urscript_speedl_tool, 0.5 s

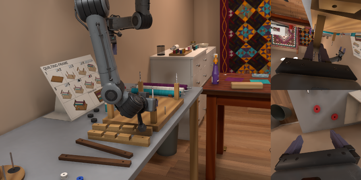R -180 226 1825, 0 100 0, -42 0 -91, 94. L 50 341 1046, 40 26 88, -91 -1 42, 21. Base. Camera 1262, -2 26 97, 100 6 0

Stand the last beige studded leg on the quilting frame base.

speedl(in_tool([0.000, 0.000, 0.000, 0.00, 0.00, 0.00]), a=5) # right
rq_move(0) # right
speedl(in_tool([0.024, -0.001, 0.007, 0.00, 0.00, 0.00]), a=5) # left
rq_move(255) # left
set_base([0.000, 0.000, 0.000])
